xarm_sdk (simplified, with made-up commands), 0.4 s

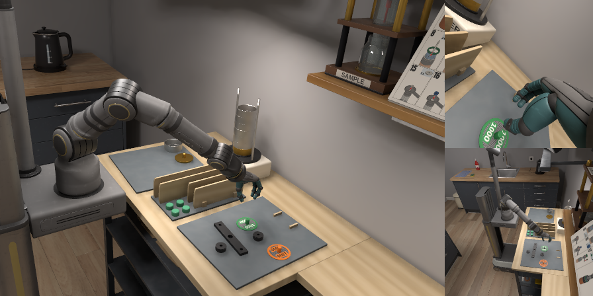R 506 -290 936, 10 -1 -100, 99 -9 10, 32, tips 12 17 104, 20 62 105, 5 62 105. Base. Camera -255 -1155 1663, 54 72 -44, 82 -56 8
arm.set_servo_cartesian([505.9, -289.8, 935.7, 174.4, 0.1, 85.1])
arm.set_gripper_position(334)
arm.move_thumb(12.4, 17.3, 104.2)
arm.move_index(19.8, 61.6, 105.0)
arm.move_middle(5.4, 61.5, 105.4)
base.move(0.0, 0.0, 0.0)

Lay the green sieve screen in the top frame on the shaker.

arm.set_servo_cartesian([494.0, -316.9, 897.0, 174.1, 0.2, 84.2])
arm.set_gripper_position(336)
arm.move_thumb(12.2, 17.1, 104.1)
arm.move_index(19.8, 61.8, 105.0)
arm.move_middle(5.4, 60.6, 104.6)
base.move(0.1, 0.0, 0.0)
